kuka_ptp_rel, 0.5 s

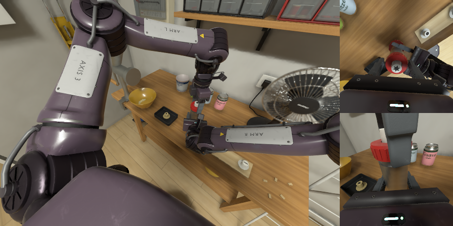R joints 102 -6 -129 98 -20 -65 -29, 551 158 105, 88 39 -26, 40 -91 -1, 51. L joints 127 24 -124 88 -74 34 99, 535 151 190, 0 0 -100, -77 -64 0, 68. Torso joints 714. Base. Camera 124 44 570, 58 37 -73, 54 -84 0

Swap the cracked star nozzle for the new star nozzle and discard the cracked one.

R: PTP_REL {A1 -0.04, A2 -0.08, A3 -0.11, A4 -0.06, A5 0.08, A6 -0.02, A7 0.03}
R: GRIP(38.9)
L: PTP_REL {A1 0.80, A2 -0.34, A3 -1.18, A4 0.56, A5 1.27, A6 0.48, A7 -4.98}
L: GRIP(47.2)
